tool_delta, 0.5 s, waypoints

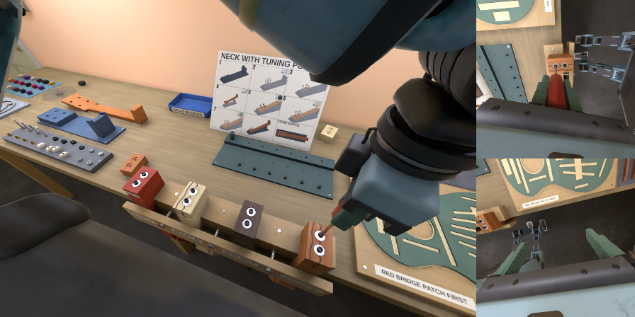R 403 144 -38, 0 100 0, 94 0 -34, 110. L 153 232 108, 0 100 0, -60 0 -80, 26. Base. Head 20 48. Camera 446, 0 74 67, 100 0 0

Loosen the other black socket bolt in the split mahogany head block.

R500500500 L501501492499500532474 B500500500 E500500
